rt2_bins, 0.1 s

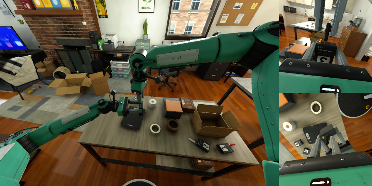R 508 -7 361, -1 -3 -100, -93 36 0, 28. L 500 -4 305, -1 -100 0, -100 1 0, 54. Base. Head 0 40. Camera 141 0 708, 76 0 -65, 0 -100 0

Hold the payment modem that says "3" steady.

0 128 128 128 128 128 128 191 128 128 128 128 128 128 152 128 128 128 128 128
